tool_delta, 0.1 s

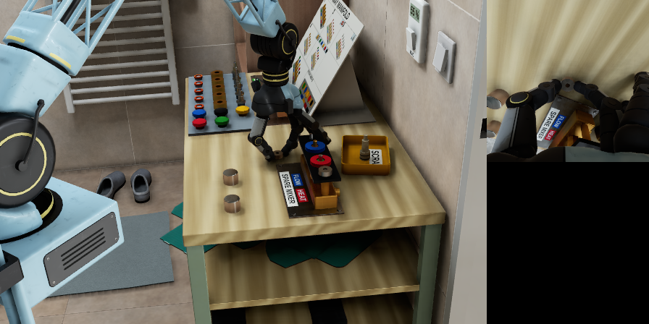R 43 700 1349, 0 100 1, 89 0 45, 21, tips 0 -24 175, 30 119 162, 0 20 177, -30 118 162. Camera 724, -3 47 88, 100 6 0

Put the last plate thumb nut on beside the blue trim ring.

R500500485500500500485t500509497i500492506m500485494r500492506
